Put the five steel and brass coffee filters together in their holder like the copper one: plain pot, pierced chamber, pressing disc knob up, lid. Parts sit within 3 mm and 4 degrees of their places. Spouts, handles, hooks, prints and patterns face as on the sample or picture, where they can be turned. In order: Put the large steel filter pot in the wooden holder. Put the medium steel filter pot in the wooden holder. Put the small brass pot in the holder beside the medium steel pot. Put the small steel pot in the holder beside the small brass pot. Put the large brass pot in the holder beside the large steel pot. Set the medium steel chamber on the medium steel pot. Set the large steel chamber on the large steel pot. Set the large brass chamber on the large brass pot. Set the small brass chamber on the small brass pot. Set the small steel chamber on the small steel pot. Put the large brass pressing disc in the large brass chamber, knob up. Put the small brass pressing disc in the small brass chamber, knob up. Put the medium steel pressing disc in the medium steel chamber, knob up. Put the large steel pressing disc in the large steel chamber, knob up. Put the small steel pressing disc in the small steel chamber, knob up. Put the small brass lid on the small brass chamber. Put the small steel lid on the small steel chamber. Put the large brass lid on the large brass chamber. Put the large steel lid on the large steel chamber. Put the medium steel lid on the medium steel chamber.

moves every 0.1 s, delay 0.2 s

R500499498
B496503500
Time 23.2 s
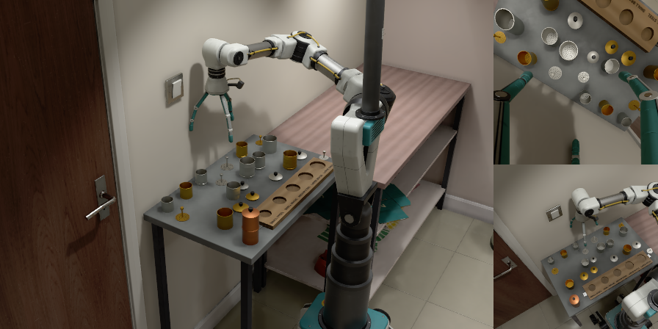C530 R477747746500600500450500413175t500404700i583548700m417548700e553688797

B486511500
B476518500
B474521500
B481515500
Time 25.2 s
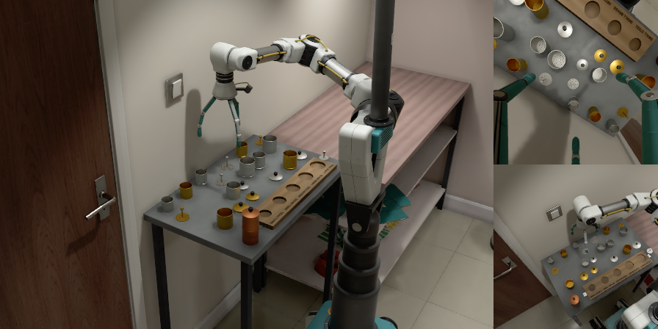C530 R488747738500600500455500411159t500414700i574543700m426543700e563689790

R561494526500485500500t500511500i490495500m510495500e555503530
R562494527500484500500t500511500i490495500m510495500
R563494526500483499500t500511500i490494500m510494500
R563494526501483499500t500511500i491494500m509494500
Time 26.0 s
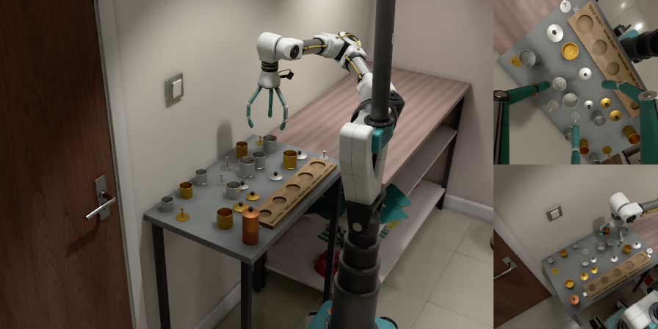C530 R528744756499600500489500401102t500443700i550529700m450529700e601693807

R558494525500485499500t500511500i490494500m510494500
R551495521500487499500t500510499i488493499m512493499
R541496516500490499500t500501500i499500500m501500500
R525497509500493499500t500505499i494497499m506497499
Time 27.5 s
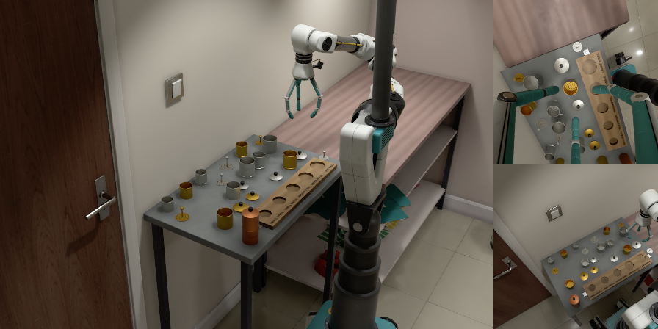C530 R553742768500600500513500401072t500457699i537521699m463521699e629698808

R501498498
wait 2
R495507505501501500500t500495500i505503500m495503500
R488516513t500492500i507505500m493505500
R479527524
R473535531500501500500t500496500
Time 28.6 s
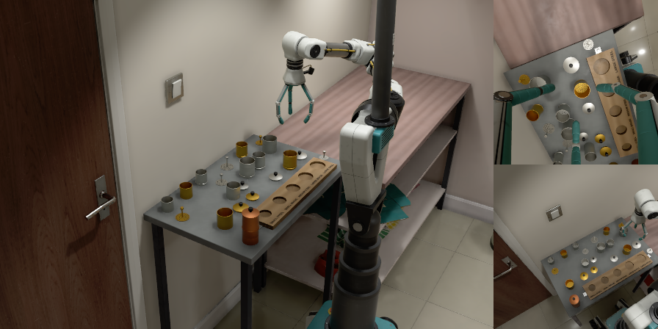C530 R544754779501600499511499401088t500449699i543526699m457526699e626704809

R468545539
R470544537
R475540530501501501500
R482533522
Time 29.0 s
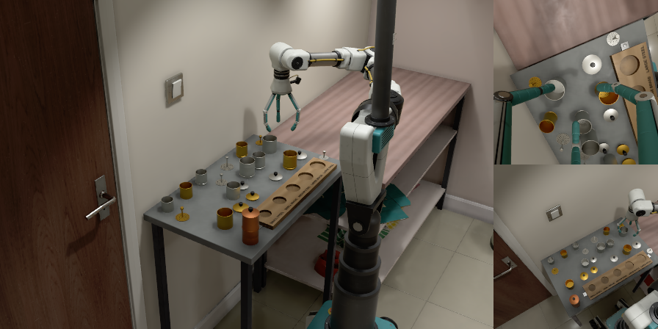C530 R533769792501600499509499400089t500449699i544525699m456525699e621709810

R489520512
hold
hold
R500499499
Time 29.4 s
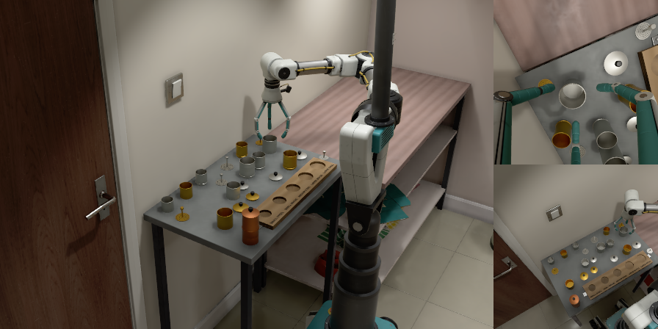C530 R527780800500600500508500400089t500449699i544525699m456525699e618712810

hold
hold
R501512499t500506500i495497500m505497500
R500523499t500511500i490494500m510494500
R501525499t500512500i490494500m510494500
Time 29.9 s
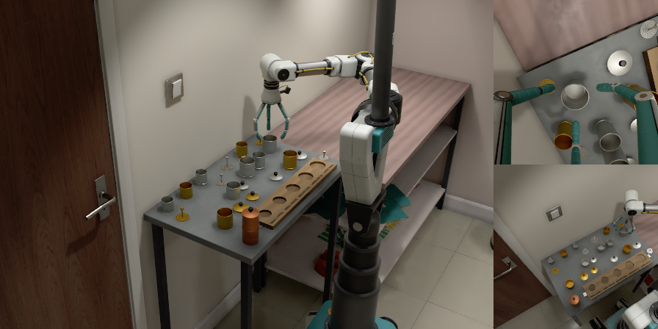C530 R527781800500600500508500400087t500450699i543525699m457525699e618713810

R500517499t500512500i490494500m510494500
Rt500504500i495497500m505497500
Rt500516496i479488495m521488495
Rt500500501i498499500m502499500
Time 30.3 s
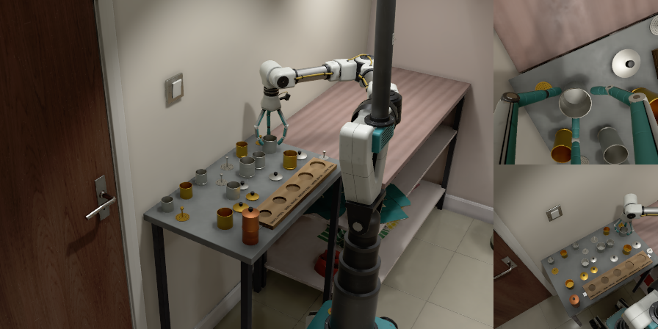C530 R527788800500600500508500400059t500465699i531518699m469518699e618715810

R500499499t500509499i490494498m511493498
Rt500524494i472484491m529482491
Rt500538487i456475481m545473481
Rt500533489i461478484m540476483
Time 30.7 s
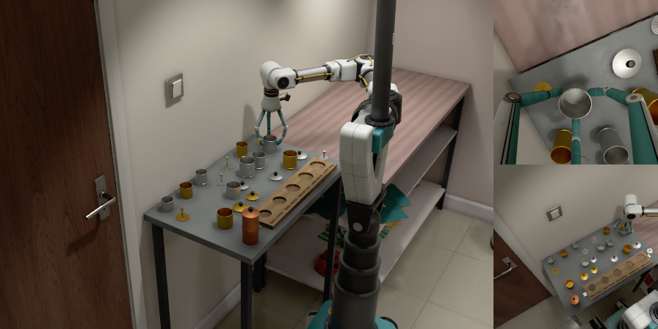C530 R527788800500600500508500400053t500467699i528516699m471517699e618715810

Rt500527492i466479487m535477487
R503494498t500522494i470481489m530479489
R509487498t500521495i471482490m529479490
R517475499i472483491m528480490e516489499
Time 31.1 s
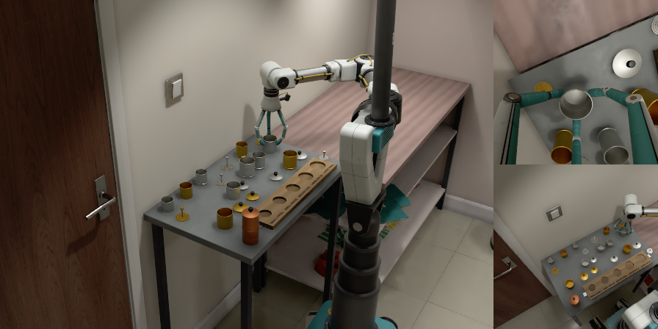C530 R527788800500600500508500400052t500468698i527517699m472518699e618715810

R525464499t500521495i473483491
R529456499i473484491m527482491
R532453499t500521495i474484491
R530458499t500520495
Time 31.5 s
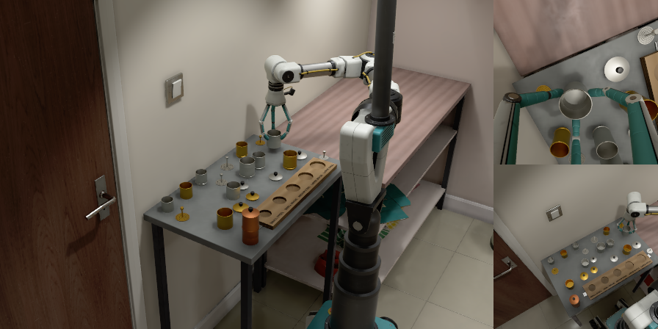C530 R533779800499600500508500400052t500468698i527516699m471517699e625711810

R527468498
R519480498
R511489498
Rt500521495m528481490
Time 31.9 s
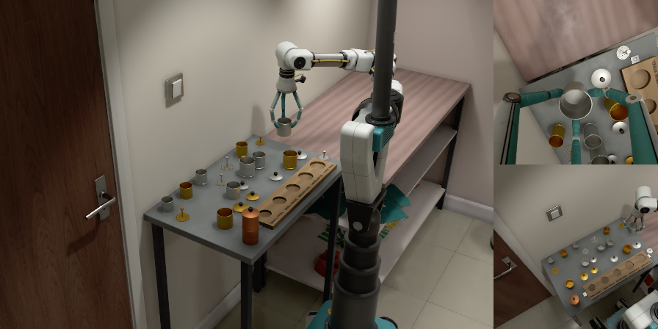C530 R542767800499600500508500400052t500468698i527516699m471517699e633708809

hold
hold
B499501500
B494506500
B483515500
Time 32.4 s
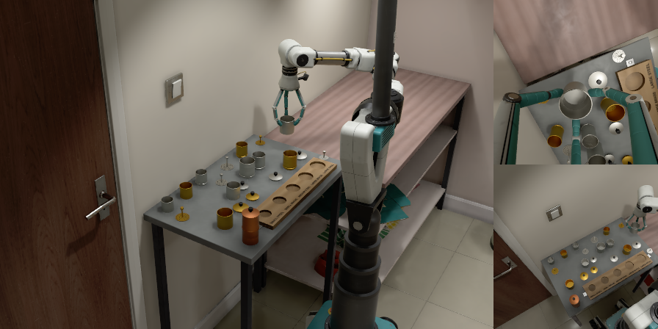C530 R544766800500600500508500400052t500468698i527516699m471517699e634708809

B471525500
B461533501
R499496493 B456538501
B456538501
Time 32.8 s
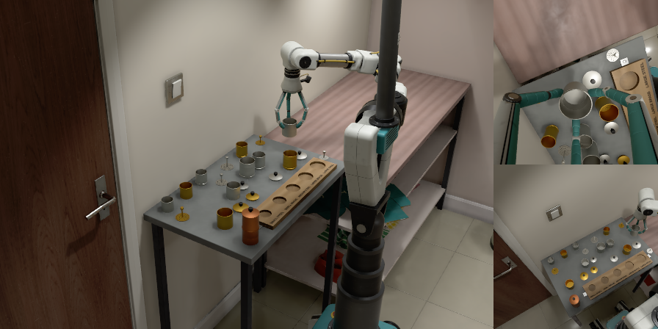C530 R548767791500600500508500400052t500468698i527516699m471517699e638708796

B460534500
B467526500
B478517500
Rt500520495m527480490 B490507500
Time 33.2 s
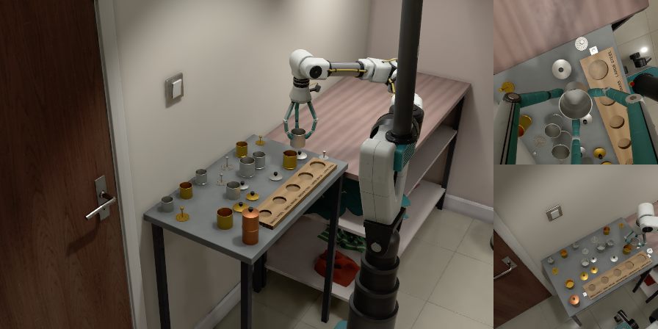C530 R554766767500600501509501400052t500468698i527516699m471517699e645708775

hold
hold
Rt500522495i473484491m529480490
Rt500523494i472483490m530480489
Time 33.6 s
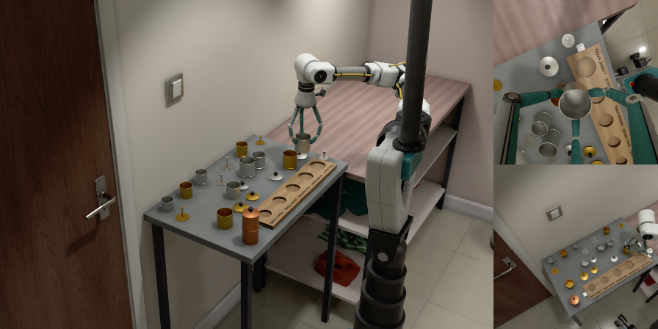C530 R556767764500600500509500400052t500467698i527516699m471516699e648708772

hold
hold
hold
hold
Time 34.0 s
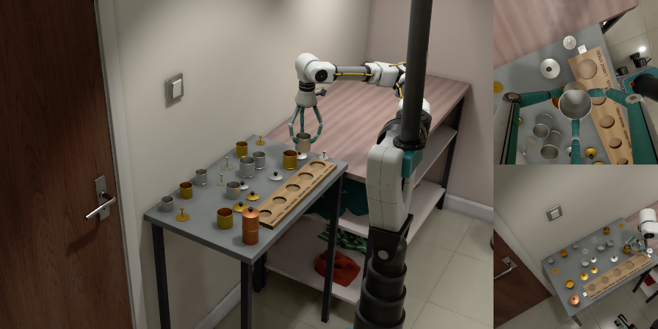C530 R557767764500600500509500400052t500467698i527516699m471517699e647708772

hold
hold
R509503500499500499500
R518508501498500497500
R530521502497500495500
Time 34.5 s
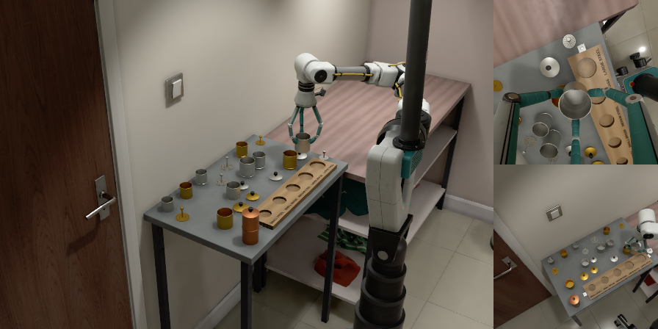C530 R556766763500600500509500400052t500467698i527516699m471517699e647708772

R536531503497500494500
R534536502497500495500
R528533502498500496500
R517522500
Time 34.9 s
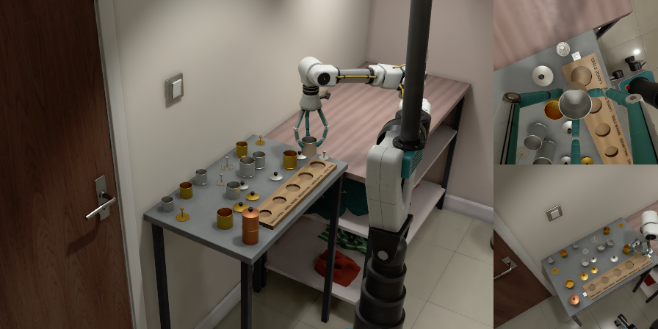C530 R566774764505600497508496400052t500467698i527516699m471517699e655710770

hold
R502503498500500499500
hold
hold
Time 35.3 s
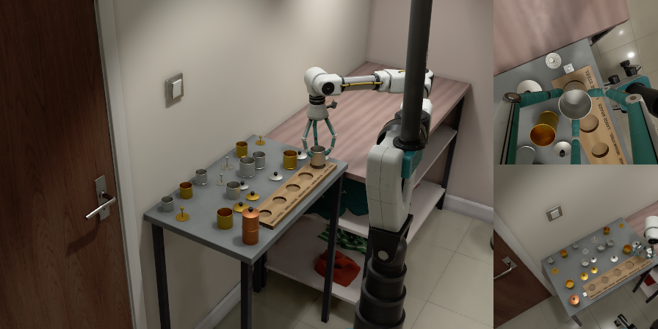C530 R572781765508600495508495400052t500467698i527516699m471517699e658711769

hold
R501499499
R500501499499500500500i472482490
R500504499
R500506498
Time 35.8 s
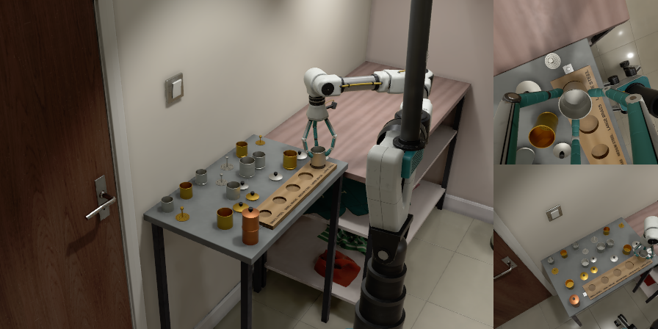C530 R572782765508600495508494400052t500467698i527516699m471517699e658711770

R500506498499500499500
R499505499
R498504500500500500500
R499504500501500502500
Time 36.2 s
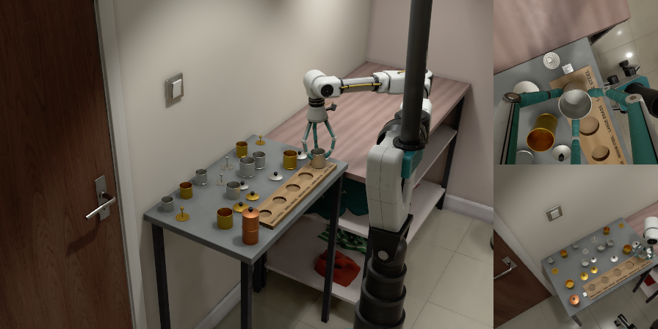C530 R572784765509599494508493401052t500467698i527516699m471517699e657712770

R502503498503500504500
R505502496504500506500
R506502495505500508500
hold
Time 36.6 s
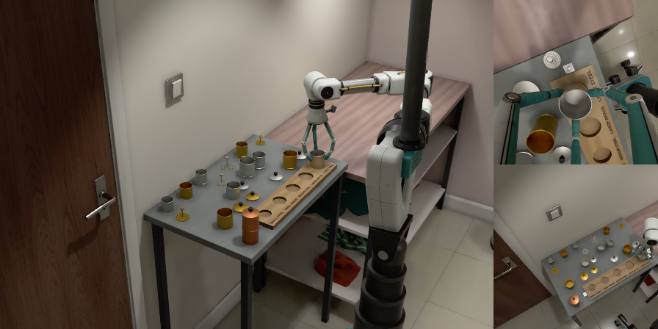C530 R572786765506600496508495400052t500467698i527516699m471517699e659712769

hold
hold
hold
hold
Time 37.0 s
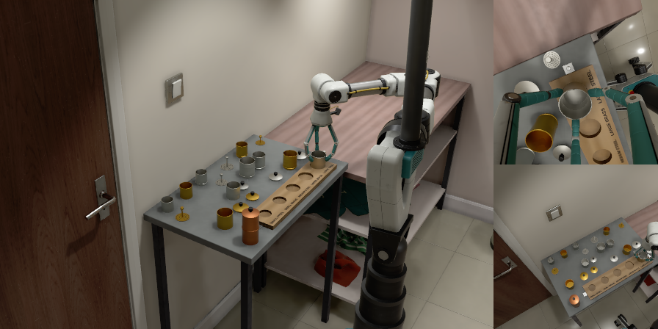C530 R572786764500600499509499400052t500467698i527516699m471517699e664712768

Rt499517496i479486493m523484492
Rt500506499i493495498m508495498
Rt500499500i501500500m499500500
Rt500499500i501501500m499501500
Rt500499500i501501500m499501500
Rt500498500i501501500m498501500
Rt500494500i506503500m495502500
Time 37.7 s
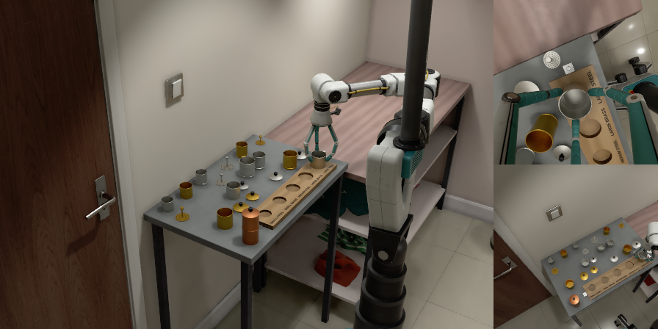C530 R572786765500600499509499400057t500465698i529517699m469518699e664712768

Rt500488500i511506500m490505500
Rt500491501i510505501
Rt500495501
hold
hold
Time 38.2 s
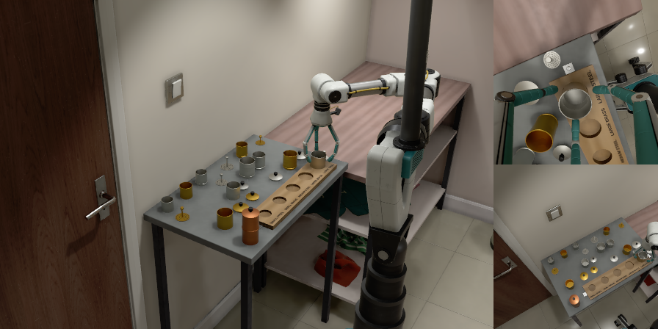C530 R572786765500600499509499400079t500454699i539523699m460523699e664712768

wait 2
R500497498
R500486498
R498474497
R489463492
R477460484
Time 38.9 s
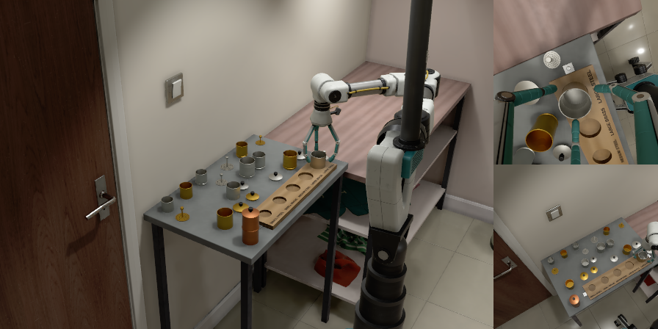C530 R572784764500600499509499400080t500453699i540523700m459523699e664711768

R460468475
R448480467e444496514
R441492462e435496512
R439498461501500500500
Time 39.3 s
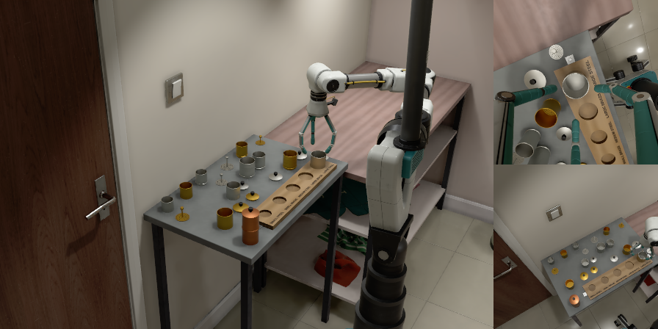C530 R564773760500600499509499400080t500453699i540523700m459523699e651710771

R439501461
R439503460
R439504461
R439504461e432502492
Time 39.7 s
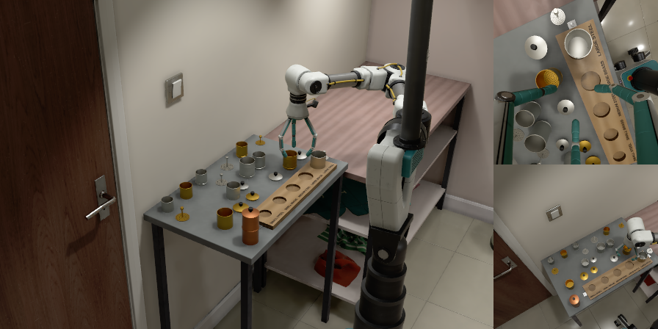C530 R544773747501600500509499400080t500453699i540523700m459523699e627710773

R439505461e436501489
R439505461e434501484
R439506461e438503481
R439507461e439504477
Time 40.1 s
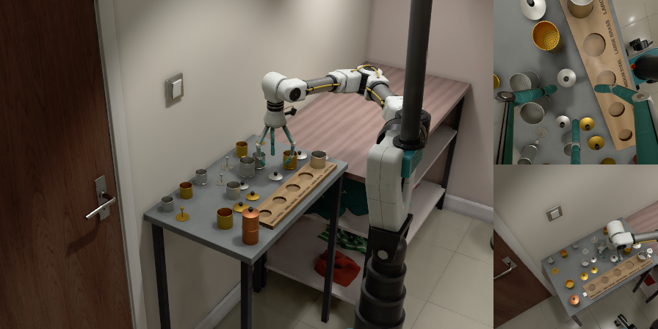C530 R524774735501600499509499400080t500453699i540523700m459523699e604710769

R440508461e440504473
R443510463
R454513469501500501500
R466516478
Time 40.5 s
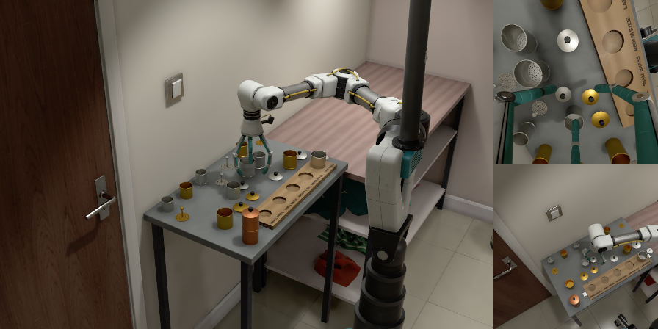C530 R503777722501600499509499400080t500453699i540523700m459523699e583711760

R481512487
hold
hold
R501499498
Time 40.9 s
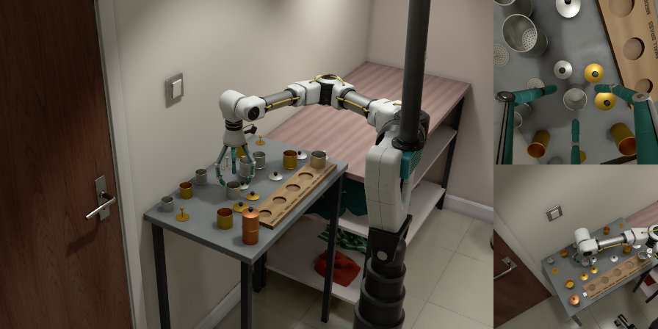C530 R492782715501600500509500400080t500453699i540523700m459523699e574714755

hold
hold
hold
R500512499t500503500i497499500m503499500
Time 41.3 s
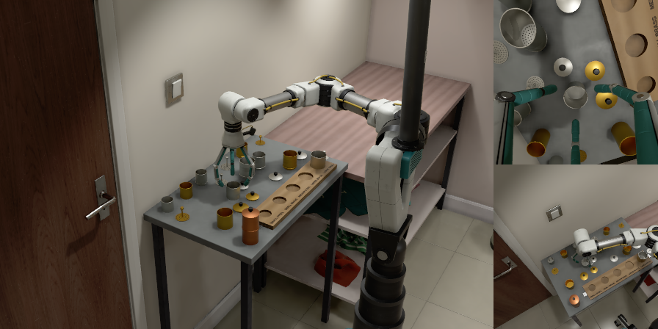C530 R492782715500600500509500400080t500453699i540523700m459523699e575714755

R500523499t500508500i493496500m507496500
R500526499t500512500i489494500m510494501
R500518499t500512500i490494500m510494500
R501508498t500510500i491495500m510494500
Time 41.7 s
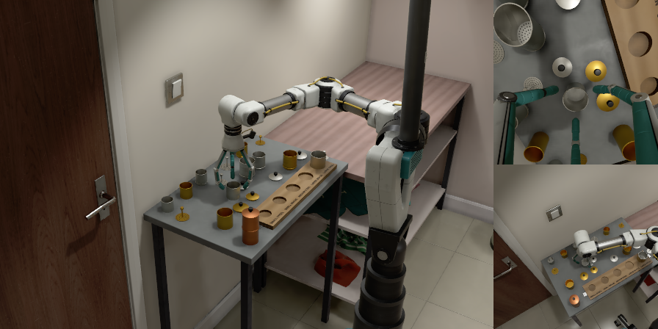C530 R492788715500600500509500400066t500461700i534520700m465520699e575717755

R501502498t500510498i487493497m512493497
Rt500502500i498499500m501500500
Rt500508498i491495498m509495498
Rt500518495i478487493m523487493
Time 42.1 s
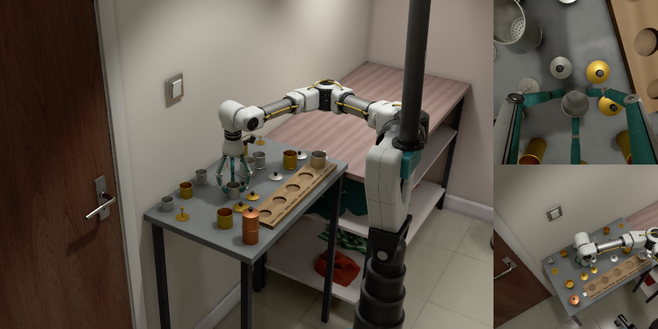C530 R492790715500600500509500400048t500470699i526515699m473516699e575718755

Rt500528491i465479486m535479486
Rt500526492i467480487m533480487
Rt500523493i470482488m529481489
R501493499t500520495i474484491m526483491
R502483499t500519495i475485491m525484491
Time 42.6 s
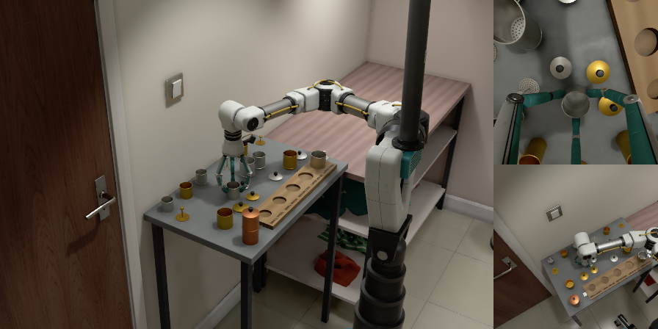C530 R492790715500600500509500400044t500472698i524515699m474516699e575718755

R509471500t500518496i476485492m524484492
R522465502499500499500i477486492m524485492e515482511
R538467505498500498500m523485492
R552476508498500497500t500518495
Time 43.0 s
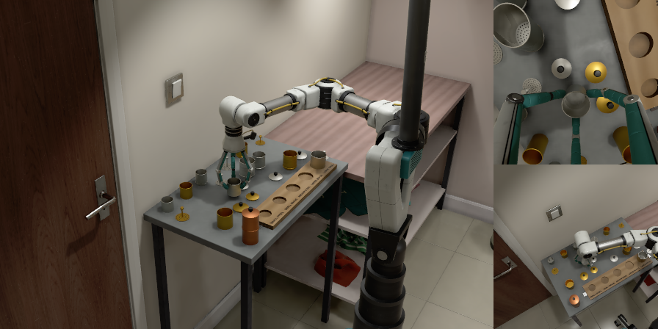C530 R494783715500600500509500400045t500472699i524515699m474515699e577715756

R560486510498500496500
R564494511498500496500t500517496i478487493m522485493
R565498510498500496500m523485493
R565501510497500496500
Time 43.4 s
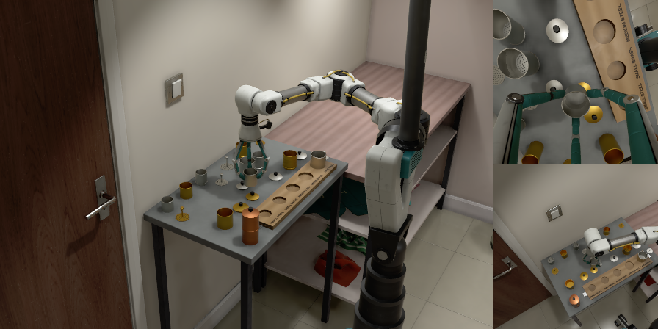C530 R512777719503600498509497400045t500472699i524515699m474515699e590712764

R564503509497500495500e554500517
R562505509e555500514
R554509508498500496500t500516496m522486493e550501511
R542514506
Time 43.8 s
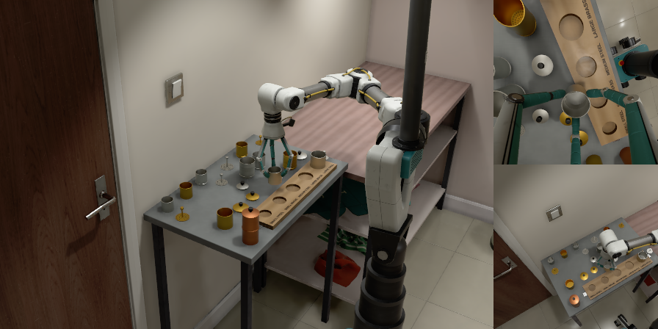C530 R534778722507600495508494401045t500472699i524515699m474515699e608712771

R527514503
R513510500
R505504499500500499500
R501500498500500499500
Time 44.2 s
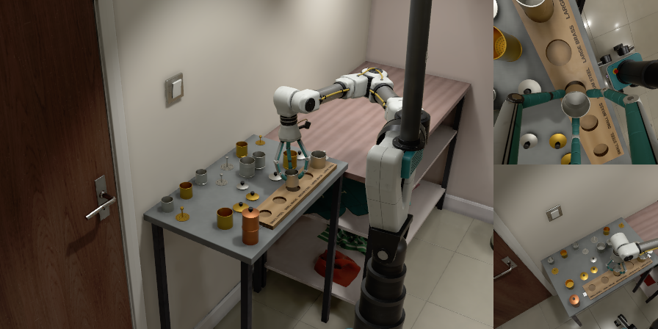C530 R545783724509599493508493401045t500472699i524515699m474515699e619714773

hold
hold
R500499499
R500501499
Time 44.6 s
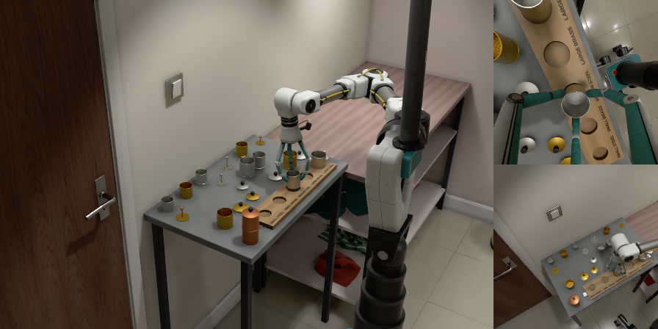C530 R546783724510599493508492401045t500472699i524515699m474515699e619714772

R500503499i478488493m522485493
R500505499
R500506498
R500506499
R498506500
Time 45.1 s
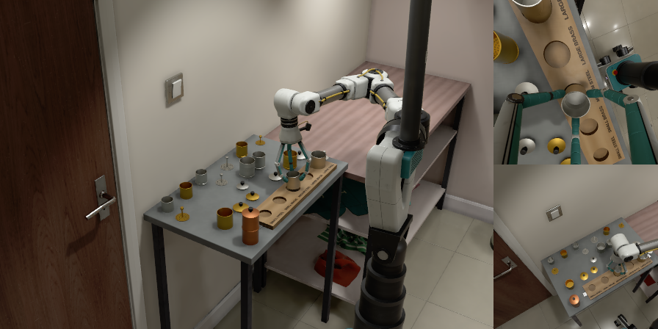C530 R545785724510599493508492401045t500472699i524515699m474515699e619715772

R499505500501500501500
R500503498502500503500
R503502496504500506500
R505502495505500508500i479486493m523486492
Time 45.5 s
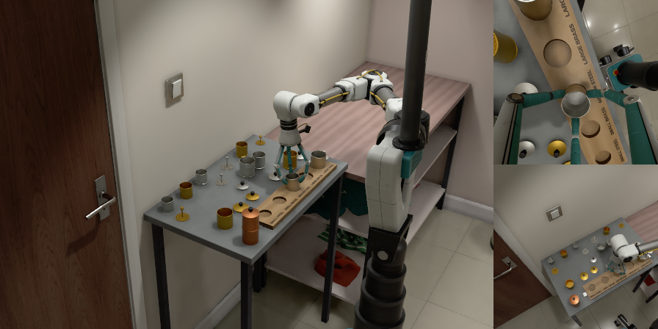C530 R545787725510599494508493401045t500472699i524515699m474515699e619716772

R506502496505500508500
R504501497
hold
hold
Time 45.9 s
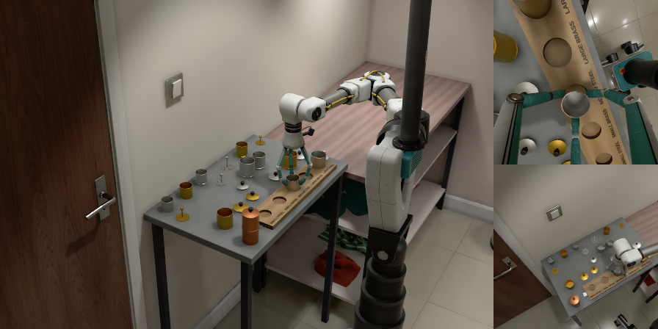C530 R546788724502600499509499400045t500472699i524515699m474515699e623717773

hold
hold
hold
Rt500513497i482490494m518488494
Rt500505499i493496498m507495498
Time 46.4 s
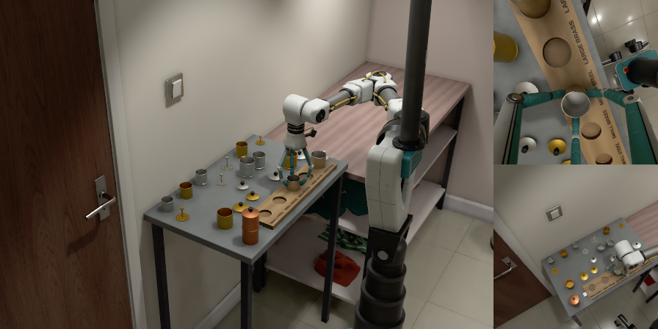C530 R546788724501600499509499400045t500472699i524515699m474515699e623717773

Rt500499500i501500500m499500500
Rt500499500i501500500m499501500
Rt500498500i501501500m499501500
Rt500498500i502501500m498501500
Rt500495500i505503500m496502500
Rt500490500i510505500m491505500
Rt500488500i511506500m491505500
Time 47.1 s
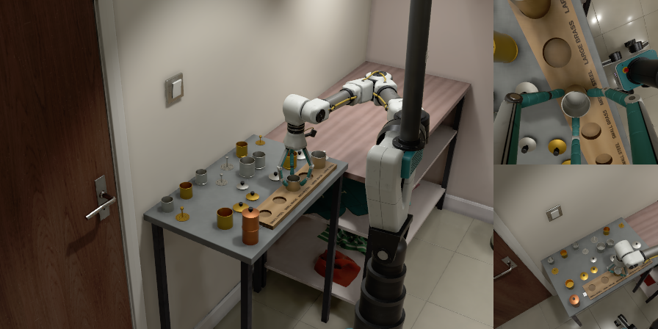C530 R546788724501600499509499400052t500468699i527516699m471517699e623717773

hold
hold
hold
hold
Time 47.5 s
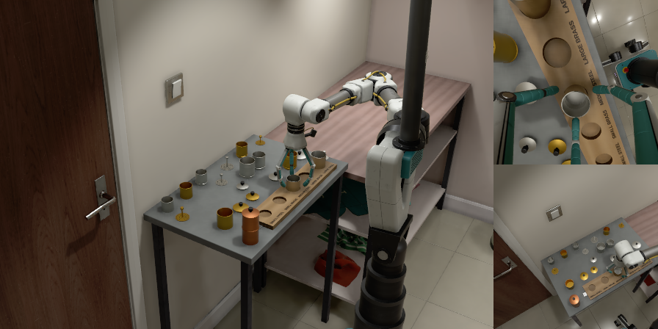C530 R546788724501600499509499400076t500456699i539522699m462522699e623717773

hold
R500497499
R500487499
R499475498
R488464497501500501500
R474460496
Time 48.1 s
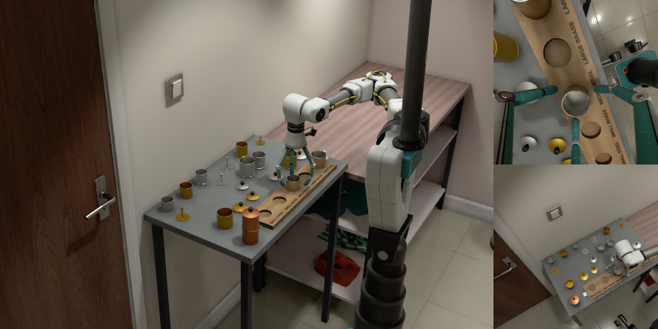C530 R546785724501600499509499400076t500455699i539523699m462522699e623715773

R455468494502500502500e460486495
R441480493e449490491
R432491492502500502500
R429497492502500503500
